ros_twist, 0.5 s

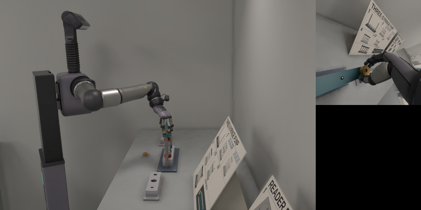R 356 -458 188, 0 0 -100, 13 -99 -1, 29, tips 12 19 105, 20 60 105, 6 61 105, -8 34 49. Base. Camera -210 -1712 604, 38 90 -21, 92 -40 -4

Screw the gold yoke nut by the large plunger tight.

twist: {linear: {x: -0.001, y: 0.002, z: 0.001}, angular: {x: 0.00, y: -0.01, z: 1.98}}
gripper: {position: 0.031}
thumb: {thumb_x: 0.000, thumb_y: 0.000, thumb_z: 0.000}
index: {index_x: 0.000, index_y: 0.000, index_z: 0.000}
middle: {middle_x: 0.000, middle_y: 0.000, middle_z: 0.000}
ring: {ring_x: 0.000, ring_y: 0.000, ring_z: 0.011}
cmd_vel: {linear: {x: 0.000, y: 0.000}, angular: {z: 0.000}}
